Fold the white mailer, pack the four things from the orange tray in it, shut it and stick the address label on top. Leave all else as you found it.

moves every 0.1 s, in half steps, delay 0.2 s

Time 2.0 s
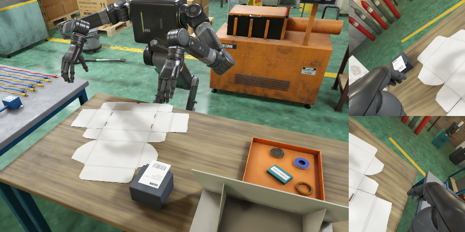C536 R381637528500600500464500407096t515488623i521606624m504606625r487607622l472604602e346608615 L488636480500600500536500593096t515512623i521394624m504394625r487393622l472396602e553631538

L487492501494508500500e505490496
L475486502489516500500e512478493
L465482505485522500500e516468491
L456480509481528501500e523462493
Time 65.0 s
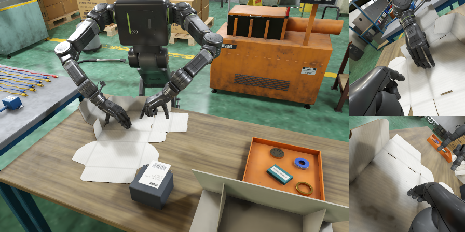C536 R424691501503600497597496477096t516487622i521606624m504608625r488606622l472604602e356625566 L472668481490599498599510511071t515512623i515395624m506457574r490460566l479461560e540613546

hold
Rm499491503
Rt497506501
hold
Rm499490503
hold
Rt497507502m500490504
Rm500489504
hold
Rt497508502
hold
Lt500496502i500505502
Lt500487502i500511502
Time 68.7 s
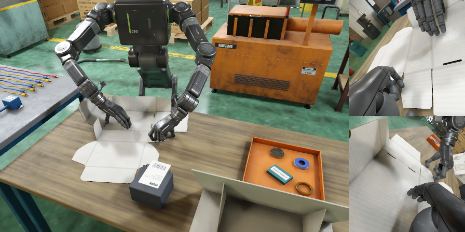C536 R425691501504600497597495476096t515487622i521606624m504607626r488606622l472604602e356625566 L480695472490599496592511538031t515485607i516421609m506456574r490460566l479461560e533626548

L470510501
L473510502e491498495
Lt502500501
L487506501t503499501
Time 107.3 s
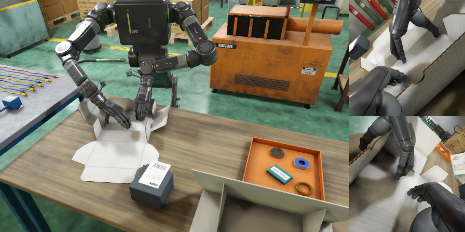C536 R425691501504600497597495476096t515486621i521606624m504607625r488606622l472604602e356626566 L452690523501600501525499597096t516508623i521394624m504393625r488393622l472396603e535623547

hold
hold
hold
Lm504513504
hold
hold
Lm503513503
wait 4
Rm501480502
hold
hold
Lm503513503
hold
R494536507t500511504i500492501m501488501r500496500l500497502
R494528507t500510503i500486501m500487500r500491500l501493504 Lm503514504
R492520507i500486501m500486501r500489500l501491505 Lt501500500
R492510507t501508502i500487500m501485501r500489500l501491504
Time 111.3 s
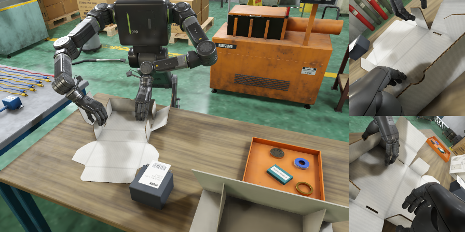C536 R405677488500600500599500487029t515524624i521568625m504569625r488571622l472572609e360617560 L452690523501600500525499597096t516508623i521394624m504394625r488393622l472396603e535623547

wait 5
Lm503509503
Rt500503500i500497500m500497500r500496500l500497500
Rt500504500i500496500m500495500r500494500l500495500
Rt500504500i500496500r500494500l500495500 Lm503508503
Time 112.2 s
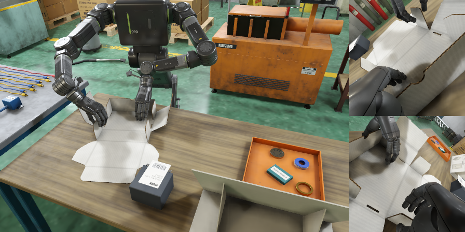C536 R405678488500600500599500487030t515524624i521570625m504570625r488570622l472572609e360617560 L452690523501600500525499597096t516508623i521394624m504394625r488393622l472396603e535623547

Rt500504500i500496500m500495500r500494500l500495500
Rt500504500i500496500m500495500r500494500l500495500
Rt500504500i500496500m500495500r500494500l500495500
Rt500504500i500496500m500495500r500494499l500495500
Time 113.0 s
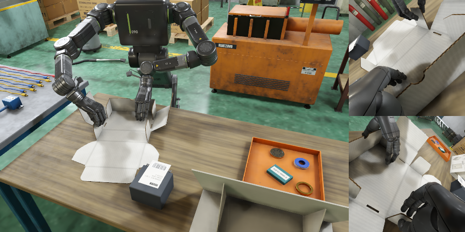C536 R405678488500600500599500487009t515534624i521559625m504557625r488555621l472559609e360617560 L452690523501600500525499597096t516508623i521394624m504394625r488393622l472396603e535623547

Rt499500500i500495500m500495500
Rt500501500i500496500m500499500r500499500l501497500
Rt502516494i499494497m500497498r500498499l501497500
Rt504530487i499488494m500494496r500496498
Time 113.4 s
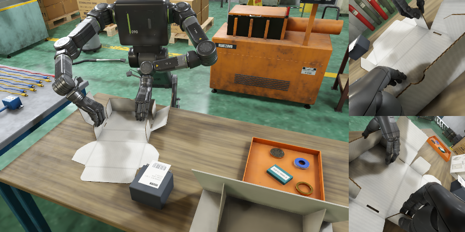C536 R405678488500600500599500487002t515535625i521553626m504552626r488552622l472554609e360617560 L452690523501600500525499597096t516508623i521394624m504394625r488393622l472396603e535623547

Rt505537480i499484491m501491494r501495497
Rt504535482r501494497l501497499
R501500497500500500500i499484492m501490495 Lm503507502
Rr501495498 Lt499499500
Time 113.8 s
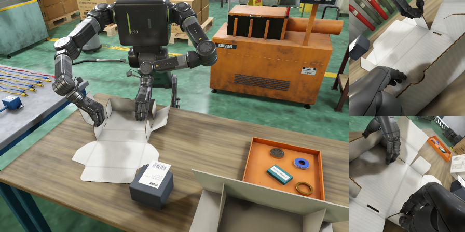C536 R405678488500600500599500487000t515539624i519551624m504552625r488552621l472552610e360617560 L452690523501600500525499597096t516508623i521394624m504394625r488393622l472396603e535623547

R499500498
Ri498485492 Lm503507503
hold
Lm503507504
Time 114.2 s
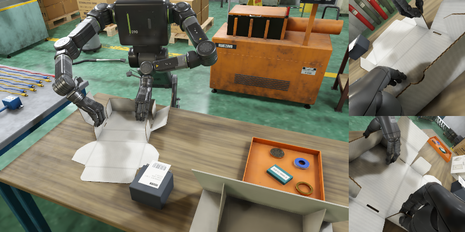C536 R405678488500600500599500488000t515539624i522551624m505552625r488552621l473552609e360617560 L452690523501600501525499597096t515508623i521394624m504394624r488393622l472396603e535623547

hold
hold
Lt501500500
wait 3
R501498502
R501498508 Lm503507504
R501496513
R501496519497502499500
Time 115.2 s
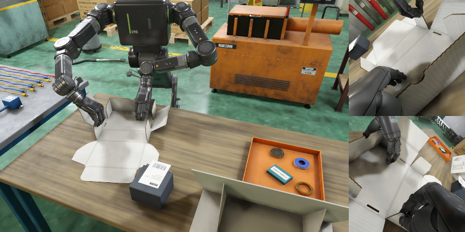C536 R406678489500600500599500488000t515539624i521551624m505552625r488552621l473552609e359617561 L452690523501600501525499597096t516508623i521394624m504394625r488393622l472396603e535623547

R502496525487502501500e451496529
R505496533477500503500
R505500539471500503500 Lm503505504
R508504542469502504500
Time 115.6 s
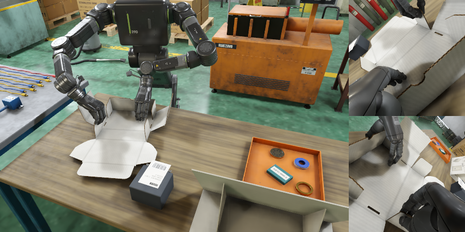C536 R405677492498600493599501487000t515539624i521551624m505551625r488552621l473551609e350617566 L452690523500600500526500597096t516508623i521394624m505395625r488393622l472396603e536623547

R510510546469502504500 Lm502504503
R513518547467500503500 Lm501504503
R514526546467500503500 Lm500503502
R514534546467500505500
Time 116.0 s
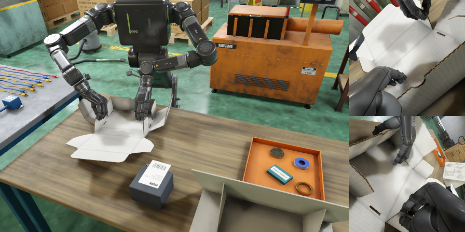C536 R406677499495595468599501487000t515539624i521551624m505551625r488551621l473551609e339617576 L452690524500600500526500596096t516508623i521394624m506395626r488393622l472396603e536623547

R512540540469500504500 Lm500503502
R511546537471498503500 Lm500503502
R508548529475500502500t507534482m500492496l500497499
R505546522479500502500 Lm500503502
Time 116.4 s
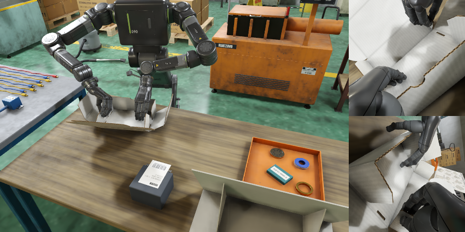C536 R409681506492583444599500487000t514540624i521552624m505551624r488551621l473551609e333622585 L452690524500600501527499596096t516508623i521394624m505394626r488393622l472396603e536623547

R502540514484500502500 Lm499503503
R499534509490500502500i498481491m501491495
R499530503
R497528499
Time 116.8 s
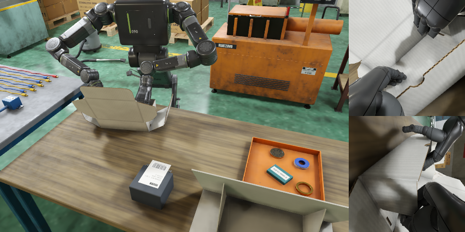C536 R410685510491572431599500488000t514541623i521554625m504551625r488551621l472550609e333631593 L452690524500600501527499596096t516508623i521394624m505393625r488393622l472396603e535623547

R496526495t508531483i499479489
R496524495
R496522495
Lm499504502
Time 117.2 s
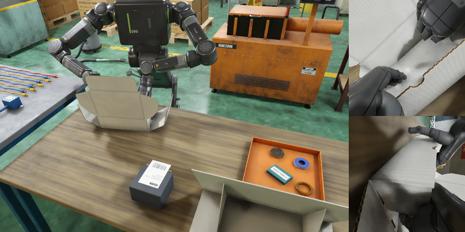C536 R411688510491571430599500488000t514542623i520555626m504552625r488550621l473550609e334632593 L451690524500600501527499596096t516508623i521394624m504393625r488393622l472396603e535623547

Rt507529485i499477489m501489495
R493514494
hold
hold
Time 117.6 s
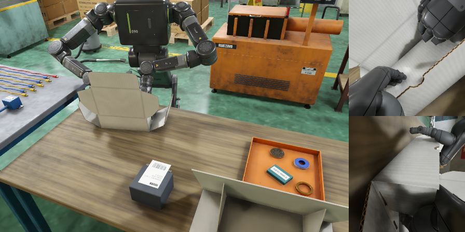C536 R411689511492571430599500488000t515543622i521555626m504552625r488550621l473549609e334632593 L451690524500600501527499596096t516508623i521394624m504394625r488393622l472396603e535623547

hold
hold
Rt505528485i498476488r500498499l499499500
Lm499504503
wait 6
Lm499504504
hold
hold
Rt505527486i499475487m501489494r500499500l501499500
hold
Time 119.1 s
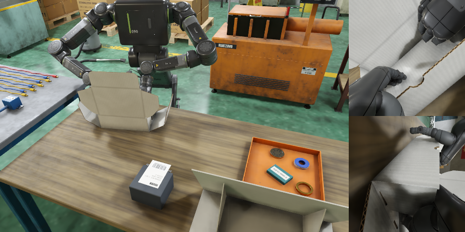C536 R411689511492571430599500488000t515543622i520555626m504552625r488550621l472549609e334632593 L451690524500600501527499596096t516508623i521394624m504394626r488393622l472396603e535623547

Lm499503502
hold
hold
hold
hold
Lm500503502
hold
hold
hold
hold
Rt504526487i499475487r500498499l501499499 Lm499503503
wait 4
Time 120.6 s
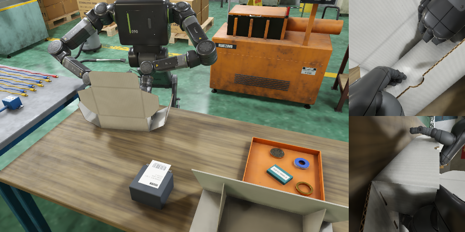C536 R411689511492571430599500488000t515542623i521555626m505552625r487550621l473549609e334632593 L451690524500600501527499596096t516508623i521394624m504393625r488393622l472396603e535623547

hold
hold
hold
hold
hold
hold
hold
hold
hold
hold
hold
hold
Rt504525488i498474486l500498499
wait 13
Rt503525488i498474486m500489494r500499500l501500500
Lm499503504
hold
hold
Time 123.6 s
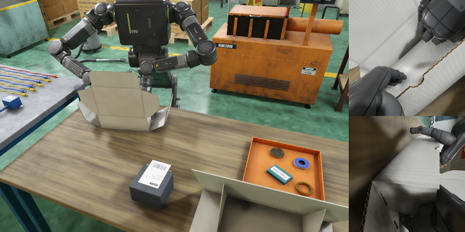C536 R411689511492571430599500488000t515542623i521555625m503551624r487550621l473549608e334632593 L451690524500600501527499596096t516508623i521394624m504394625r488393622l472396603e535623547

hold
Lm500503502
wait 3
Lm500502502
hold
hold
Lm499502502
Ri498473485m502490495r501498499l500498499
Lt499500500
Lm499502502
hold
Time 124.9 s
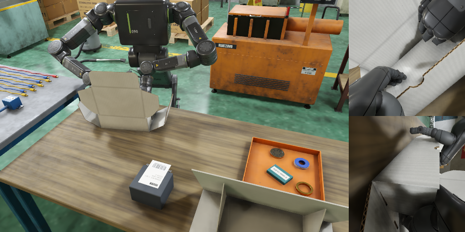C536 R411689511492571430599500488000t515542623i521555625m504552625r488550621l472548608e334632593 L451690524500600501527499596096t516508623i521394624m504394625r488393622l472396603e535623547

hold
hold
Rm500489494r500499500l501500500 Lt501500500
Lm500503502
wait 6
Lm499503503
hold
hold
hold
Ri498472484r500498499l500499500
hold
Lm500503504
hold
Lt499500500
Lm499503503
hold
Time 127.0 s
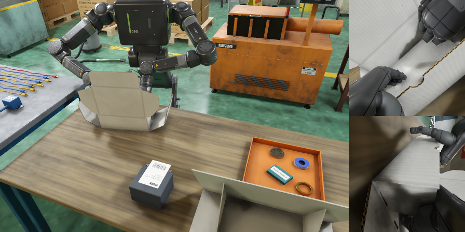C536 R411689511492571430599500488000t515542623i521554625m505552625r487549621l472548609e334632593 L451690524500600501527499596096t515509623i521394624m504394626r488393622l472396603e535623547

hold
hold
Lt500499500
Lm500503502
Lt501500500
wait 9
Lt500499500
hold
Lm499502502
hold
Rr501498499l501499499 Lt499500500
hold
hold
hold
hold
hold
hold
Lm499503502
Lt501500500
hold
hold
Lm500503503
hold
hold
hold
Lm499504504
hold
hold
Lt499500500
hold
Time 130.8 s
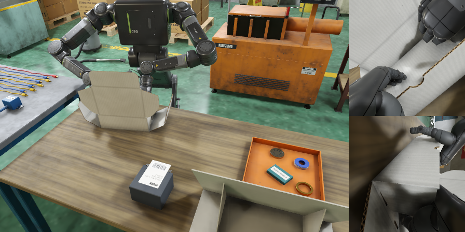C536 R411689511492571430599500488000t515542623i521554625m505552625r488549621l473548608e334632593 L451690524500600501527499596096t515508623i521394624m504394626r488393622l472396603e535623547

hold
hold
hold
hold
Lm500503502
hold
Lt501500500
hold
hold
hold
hold
hold
hold
Lt499500500
hold
hold
Lm499503503
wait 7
Lt501500500
hold
hold
hold
hold
hold
hold
Lm500503503
Lt499500500
hold
hold
hold
hold
hold
Ri498473485l501499500
hold
hold
hold
Lt500499500
hold
hold
hold
Lm499503502
hold
hold
hold
Lt501500500
Lm499503503
hold
hold
hold
hold
hold
Lt499500500
Lm500503503
hold
hold
hold
L509526505t500492503i500509501m500507501r500505500l500504502
L509518507t500493502i500514501m500512500r500511500l500508504
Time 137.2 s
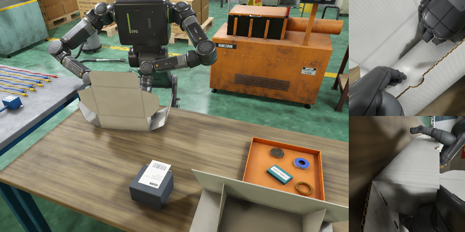C536 R411689511492571430599500488000t515542623i521554625m505552625r488549621l473548608e334632593 L451690524500600501527499596096t515508622i521394624m504393625r488393622l472396603e535623547

L507512508t500496502i500514501m500513501r500511500l500510505
L507500508514500497500t499500500i500513500m499516501r500511500l500511503
L507484517512506497500i500514501m500515502r500511500l500510502
L503464523510510498500t500501500i500505500m500514501r500511500l500504501
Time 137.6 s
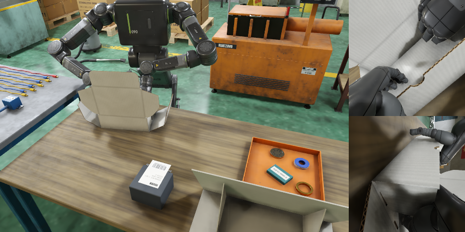C536 R411689510492571430599499488000t516542623i521555625m505551624r488549621l473548608e334632593 L452690525501600504527495596083t515503625i521409625m504399624r488406622l473409609e536622547

L500430517506508498500i500504500m500512500r500504500l500503500e508456488
Rt504526488m500490495 L499406513t500494501m500499500r500504500l500501500e507444484
L501394508t500484501i500507500m500499500e507440486
L504400505500504500500t500497500i500501500m500504500e511446491
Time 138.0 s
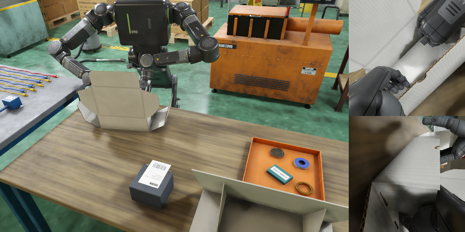C536 R410689510491571430599500488000t515541623i521554625m505551624r488549621l473548608e334632593 L453677529503600508532492594071t515502625i521418626m504414625r488415622l473416609e538615545

L512432497498516505500t500497499m500505500l500501500e533460506
L521470487497528508500t500495499m500505500
L528488480496532510500t500492499
L528492480496534510500t500496500i500504500m500504500
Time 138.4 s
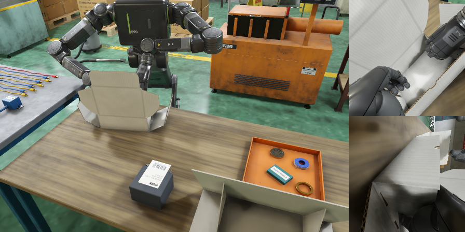C536 R410689510491571431599500488000t515541623i521554625m505551624r488549621l473548608e334632593 L455662529501600506542494591060t515493625i521419626m504417625r488417622l473416609e544606547

L528492480494536511500i500499500m500501500
L527492481494536511500t500499500i500499500
L527490481494534511500
L528490480494534511500
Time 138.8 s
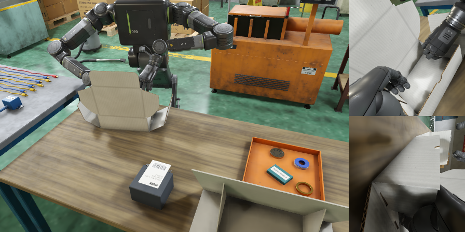C536 R410689510491571431599500487000t515541623i521554625m505551624r488549621l473548608e334632593 L460661525494600502564502577055t515489625i521419626m504419625r488417622l473417609e557604554

L528490480494534511500
L528490478494534511500
L526490479496534510500
L526490479495536509500
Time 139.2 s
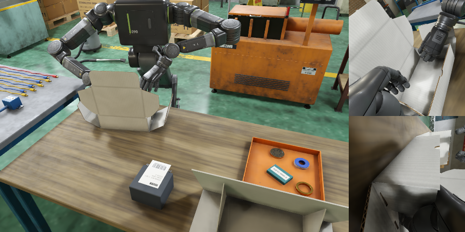C536 R410689510491571431599500487000t515541623i521554625m505551624r488549621l473548608e334632593 L467658520486599500582512556054t515488625i521419626m504419625r488417622l473417609e565601561

L526490479493536509500
L526492479494534511500
Rt504527487i498475486m500491495r500499500l499500500 L528492478494534511500e509516511
L527492481494536511500e502516504
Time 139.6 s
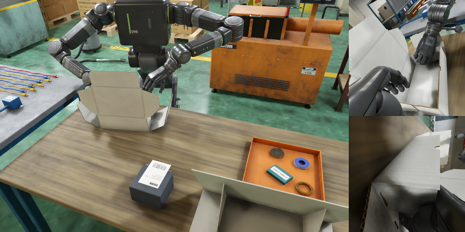C536 R410689510491571431599500487000t515541623i521554625m505551624r488549621l473548608e334632593 L472656516480598500591519536054t515488625i521419626m504419625r488417622l473417609e568601564

L526490479493536509500
Rm501493496r500498499 L524490479493536509500
L524490479494536511500
L528492480496534510500
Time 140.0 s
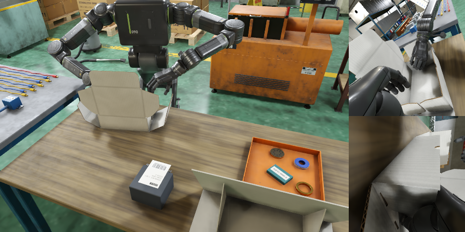C536 R410689510491571431599500487000t515541623i521554625m503551624r488549621l472548609e334632593 L477654512473596502596527510054t515488625i521419626m504419625r488417622l473417609e568605565

L543496478495530509500
L560502478494524507500
L582510478497514503500
L594520481e512502513
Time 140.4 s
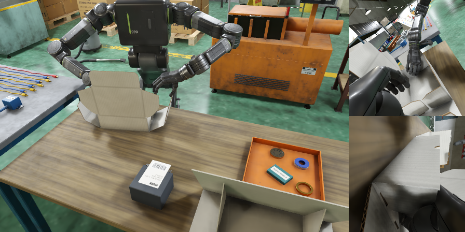C536 R410689510491571431599500487000t515541623i521554625m504551624r488549621l472548609e334632593 L486653508466594504593534488054t515488625i521419626m504419625r488417622l473417609e566608563

L591530485e512500513
L577542488e506508509
Rm501492496l501500500 L542558492e496520500
L507568497e489524494
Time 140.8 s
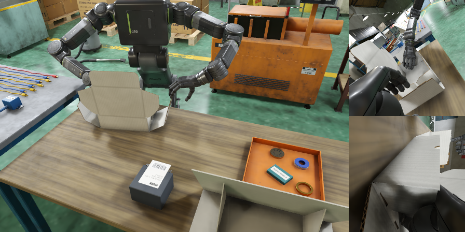C536 R410689510491571431599500487000t515541623i521554625m504551624r488549621l472548609e334632593 L505660505466594505593535486054t515488625i521419626m504419625r488417622l473417609e568609566

L487570501
L481562501500500500500
L472538505501500502500
L462514507500500506500
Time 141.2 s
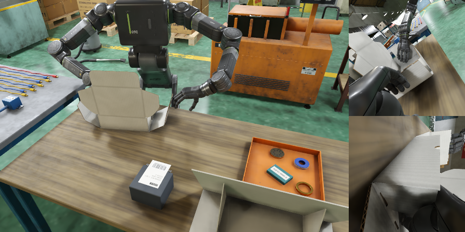C536 R410689510491572431599500487000t515541623i521554625m505551624r488549621l473549609e334632593 L505674505466594505593535486054t515488624i521419626m504419625r488417622l473417609e565615565

L455500507501500513500
L455498507504500520500
L457498507503500524500
L457500507503500524500e481538501
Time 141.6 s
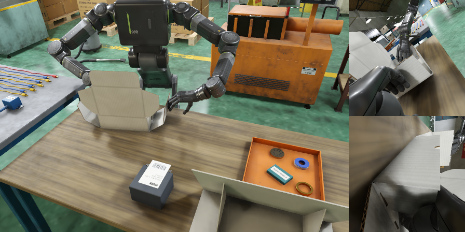C536 R410689510491571431599500487000t515541623i521554625m505551624r488549621l473549609e334632593 L496675506458590507589543486054t515488624i521419626m504419625r488417622l473417609e563619564

L457502505504500526500e476548505
L453504506507500532500e470556506
L454508508507500532500e466558507
L454510508504500526500e464554508
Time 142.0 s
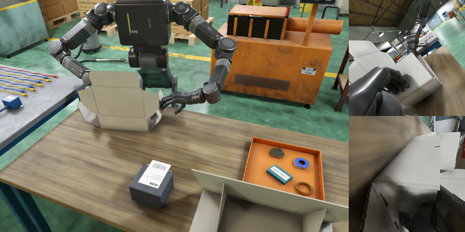C536 R410689510491571431599500487000t515541623i521554625m505551624r488549621l473549609e334632593 L487675508440579509578561488053t515488624i521419625m504419625r488417622l473417609e558629565

L454506508502500516500e471542508
L455502507502500504500e481528506
L458492508499500492500
L458484508498500484500
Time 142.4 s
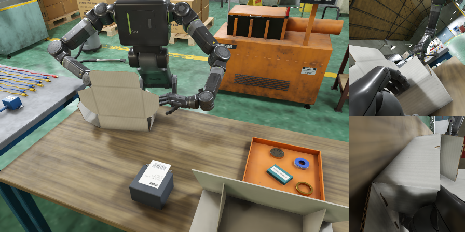C536 R410689510491571431599500487000t515541623i521554625m505551624r488549621l473549609e334632593 L477675509430570511569571490055t515488624i521418626m504418625r488417622l473417609e552638566

L459480506496500480500m500501500
L457486507496500480500
L459494506497500482500m500498501
L465500505498500484500m500498501
